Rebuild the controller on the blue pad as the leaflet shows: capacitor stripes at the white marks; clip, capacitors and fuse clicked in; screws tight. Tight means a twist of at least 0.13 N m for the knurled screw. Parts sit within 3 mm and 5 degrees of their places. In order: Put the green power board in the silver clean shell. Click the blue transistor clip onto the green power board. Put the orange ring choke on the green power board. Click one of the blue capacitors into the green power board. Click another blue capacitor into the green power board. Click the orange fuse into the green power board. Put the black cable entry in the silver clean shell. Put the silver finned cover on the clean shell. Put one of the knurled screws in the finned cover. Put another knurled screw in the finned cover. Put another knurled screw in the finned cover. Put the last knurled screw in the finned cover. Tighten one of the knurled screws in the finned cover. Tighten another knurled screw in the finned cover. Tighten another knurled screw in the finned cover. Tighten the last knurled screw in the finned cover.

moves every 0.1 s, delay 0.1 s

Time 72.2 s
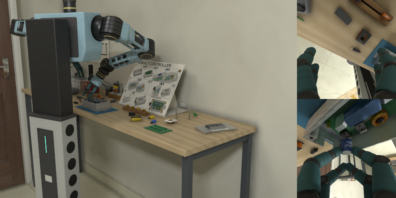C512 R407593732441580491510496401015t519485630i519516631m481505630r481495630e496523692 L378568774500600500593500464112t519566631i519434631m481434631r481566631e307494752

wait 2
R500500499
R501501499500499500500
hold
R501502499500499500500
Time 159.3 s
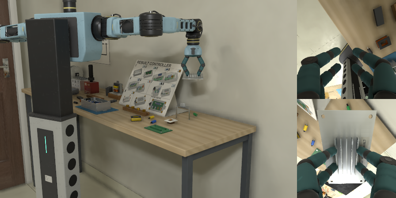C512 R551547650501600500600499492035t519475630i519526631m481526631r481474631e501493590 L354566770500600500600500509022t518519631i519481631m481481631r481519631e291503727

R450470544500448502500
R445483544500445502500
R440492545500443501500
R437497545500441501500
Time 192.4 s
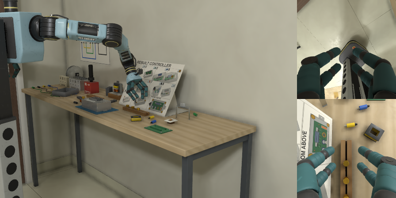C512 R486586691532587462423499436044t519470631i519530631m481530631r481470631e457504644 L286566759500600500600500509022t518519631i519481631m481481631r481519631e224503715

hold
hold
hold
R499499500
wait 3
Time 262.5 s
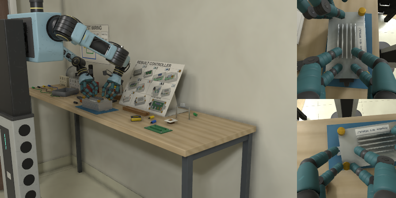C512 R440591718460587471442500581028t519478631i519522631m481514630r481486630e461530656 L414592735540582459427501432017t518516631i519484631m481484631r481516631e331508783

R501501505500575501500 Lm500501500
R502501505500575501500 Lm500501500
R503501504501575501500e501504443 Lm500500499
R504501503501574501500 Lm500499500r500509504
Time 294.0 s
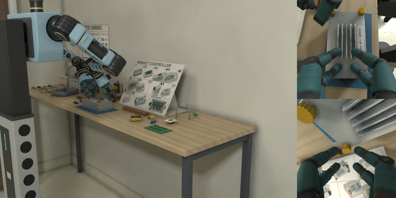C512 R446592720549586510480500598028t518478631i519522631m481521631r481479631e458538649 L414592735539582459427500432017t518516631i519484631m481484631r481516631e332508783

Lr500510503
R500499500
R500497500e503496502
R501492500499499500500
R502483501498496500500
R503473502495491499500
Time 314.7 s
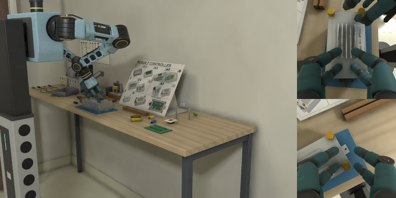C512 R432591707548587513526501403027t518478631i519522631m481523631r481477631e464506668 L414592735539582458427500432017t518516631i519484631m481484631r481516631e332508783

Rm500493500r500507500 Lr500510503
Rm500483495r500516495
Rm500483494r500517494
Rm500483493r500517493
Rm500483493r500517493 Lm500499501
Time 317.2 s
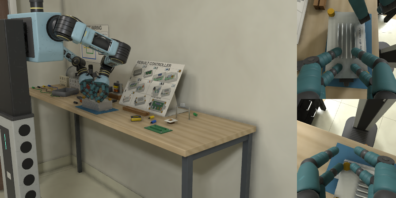C512 R427592703471587460419500559027t518478631i519522631m481515629r481486629e464525656 L414592735539582458427500432017t518516631i519484631m481484631r481516631e331508783

R498500504500574501500
R499500504500574501500
R500500505500575501500
R502500505500575501500 Lr500510503
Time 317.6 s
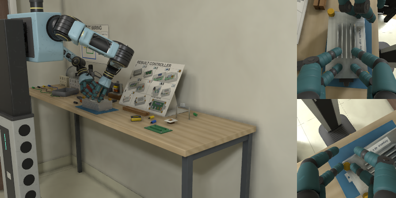C512 R425592705451587496491500600027t518478631i519522631m481515629r481487629e468527638 L414592735539582458427500432017t518516631i519484631m481484631r481516631e331508783

R502500504501575501500
R503500503501574501500
R503500503501574500500
R504499502501574500500 Lm500497500
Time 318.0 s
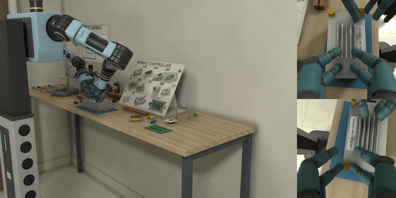C512 R426592708465587534570501571027t518478631i519522631m481514629r481487629e467527620 L414592735540582459427501431017t518516631i519484631m481484631r481516631e332508783

R503498503502572500500e481524486
R503498503503563500500
R502497504503550499500 Lm500498501
R502498504503531499500
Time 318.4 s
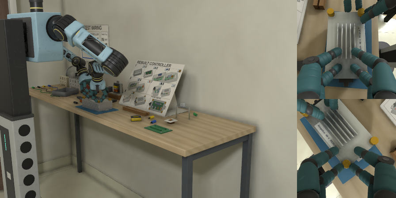C512 R429592708499588548600501501027t518478631i519522631m481513628r481487629e462533613 L414592735539582459427500432017t518516631i519484631m481483631r481515631e332508783

hold
Lr500511504
R500498503501501499500
hold
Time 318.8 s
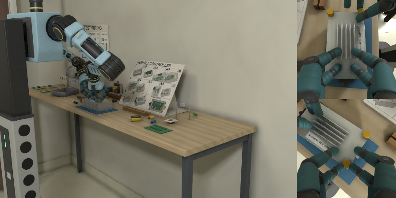C512 R429592708509587549598501481027t518478631i519522631m481513628r481487629e458538614 L414592735539582459427501432017t518516631i519484631m481483631r481515631e332508783

hold
Rm500509499r500491499
Rm500507498r500493498 Lm500499501
Rm500507498r500493498 Lr500512504
Rm500509500r500490499
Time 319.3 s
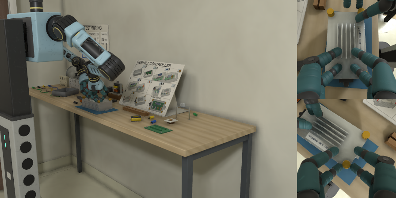C512 R429592708509587549598501480027t518478631i519522631m481517627r481483628e458538614 L414592735539582459427501432017t518516631i519484631m481484631r481516631e332508783

Rm500505503r500495502
Rm500502503r500498503
Rm500499503r500502503
Rm500499502r500501502 Lm500498502
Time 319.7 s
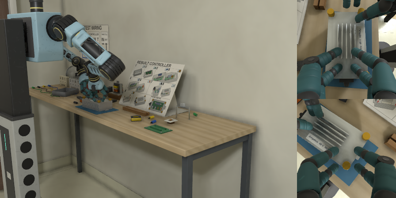C512 R429592709509587549598500481027t518478631i519522631m481523629r481476629e458538614 L414592735539582459427500432017t518516631i519484631m481484631r481516631e332508783

Lr500511504
Rm500500501r500500501
hold
Lm500497501
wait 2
R499499500500489500500 Lr500510504
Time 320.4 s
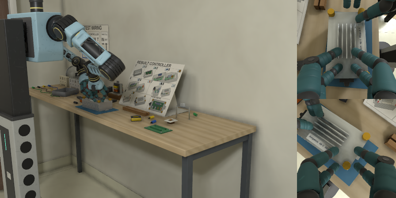C512 R429592709509586549598500481027t518478631i519522631m481523631r481477631e458538614 L414592735540582459427501431017t518516631i519484631m481485631r481516631e332508783

R498499500500475500500 Lm500497501
R497499500500455500500e521471498 Lm500496501
R496499499500440500500
R497498499500431500500
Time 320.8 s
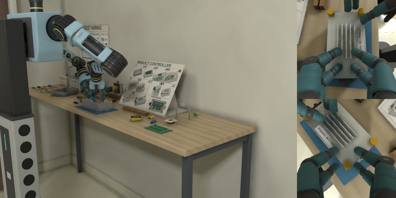C512 R428592709493587549599499514027t518478631i519522631m481523631r481477631e461534613 L414592735539582459427501432017t518516631i519484631m481484631r481516631e332508783

R497497499500428501500
R498497498500426502500
R497497498500425502500
R498497497500425503500 Lm500497500
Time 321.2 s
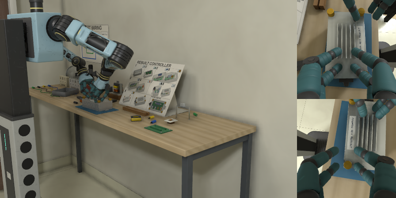C512 R426592707461588528557500582027t518478631i519522631m481523631r481477631e468526619 L414592735539582459427500432017t518516631i519484631m481484631r481516631e332508783

R498498496500424502500
R499498495500424502500 Lr500512503
R500498495500424501500e492497563
R502498496499424500500e488494563 Lm500499501
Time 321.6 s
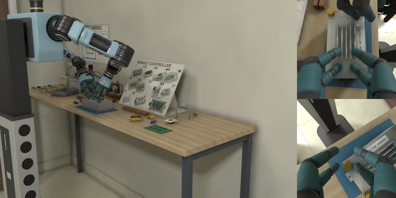C512 R425591705452587488475499597027t518478631i519522631m481523631r481477631e469526636 L414592735539582458427500432017t518516631i519484631m481483631r481516631e332508783

R503498496499424500500e485491560 Lm500499501
R504499497499425499500e483490554
R505499498499425499500e483489547
R505499499499425499500e484488540
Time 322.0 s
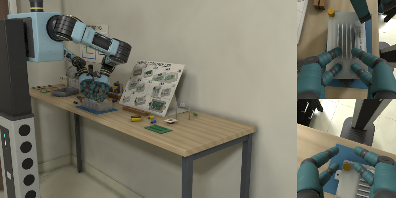C512 R427591703473587459415499553027t518478631i519522631m481523631r481477631e465524655 L414592735539582459427500431017t518516631i519484631m481484631r481517631e332508783

R506499500499424499500e486487533 Lm500499501
R505499502500424499500e489485527
R505499503500424499500e494482520 Lr500510504
R505499503500425499500
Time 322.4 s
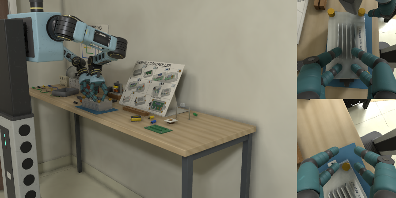C512 R430591703519587455408499460027t518478631i519522631m481523631r481477631e460520667 L414592735540582459427500431017t518516631i519484631m481484631r481517631e332508783

R504500504500425499500
R503501505500426499500
R502501505500428499500
R501501504500438499500
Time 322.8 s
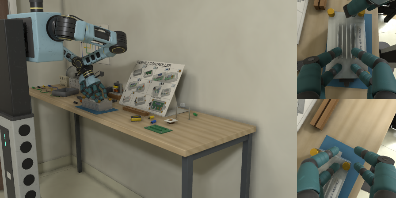C512 R432591705547587486471500404027t518478631i519522631m481523631r481477631e461513670 L414592735540582459427500431017t518516631i519484631m481483631r481516631e332508783

R499501503500452500500
R499501501500470500500 Lm500500501
hold
hold
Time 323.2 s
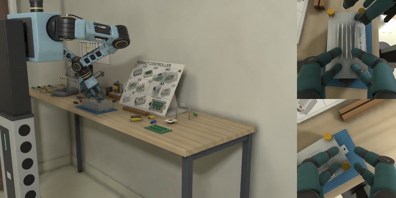C512 R432591706549587511521500402027t518478631i519522631m481523631r481477631e464506669 L414592735540582459427500431017t518516631i519484631m481483631r481516631e332508783

hold
hold
Rm500491500r500507500
Rm500483494r500517495 Lr500509503
Rm500483494r500517494
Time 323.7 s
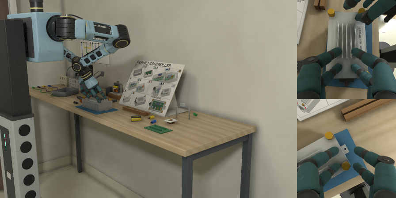C512 R432591707548587513525501403027t518478631i519522631m481519631r481480631e464506668 L414592735540582459427501431017t518516631i519484631m481484631r481517631e332508783

Rm500483493r500517493
Rm500484492r500517493
Lm500500499
Lm500500499
R500500500 Lm500500499
Lm500501501
Lm500501501r500509504
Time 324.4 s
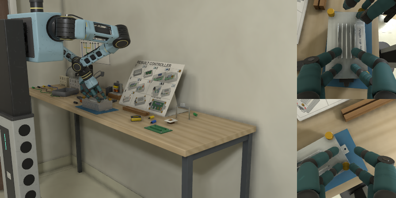C512 R432591707548587513525501403027t518478631i519522631m481513629r481485630e464506668 L414592735539582458427500432017t518516631i519484631m481483631r481516631e332508783

hold
hold
R500500499500512500500
R500500498500525500500
R500500497500544500500
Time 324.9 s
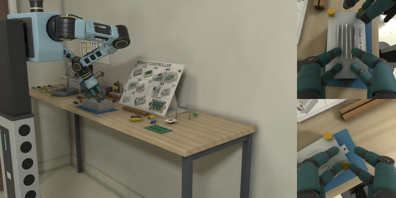C512 R432591706548587512523501403027t518478631i519522631m481513629r481485630e464506668 L414592735539582459427500431017t518516631i519484631m481484631r481516631e332508783

R499500496500559500500e489523506
R498500496499569500500e489524504
R497500496499573500500e491524500 Lr500509503
R496500496499574500500e495522495
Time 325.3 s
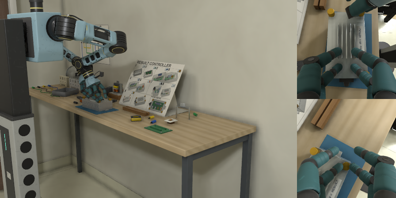C512 R431591704544587477454500411027t518478631i519522631m481513629r481485630e460513670 L414592735539582459427500431017t518516631i519484631m481484631r481516631e332508783

R496500497500574500500
R495500498500574500500
R495500498500574500500
R495500500500574500500 Lm500499500
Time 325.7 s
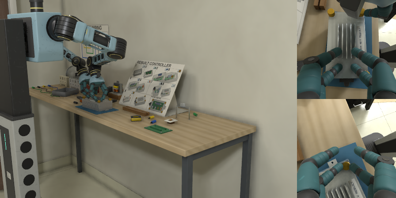C512 R429591703511587452403500477027t518478631i519522631m481513629r481485630e460520667 L414592735539582459427500431017t518516631i519484631m481484631r481516631e332508783

R496500501500574500500e515510465
R496500502499574500500
R497500503499574501500
R498500503500575501500
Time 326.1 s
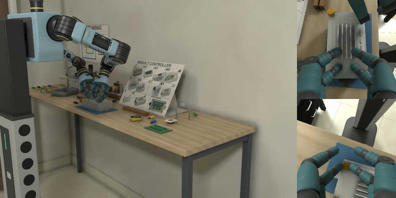C512 R426591704471587460419500558027t518478631i519522631m481513628r481485630e464525657 L414592735539582458427500432017t518516631i519484631m481484631r481516631e332508783

R498500504500575500500
R499500504500575500500e510501438
R500500504500575501500e507498439
R502500504501575501500
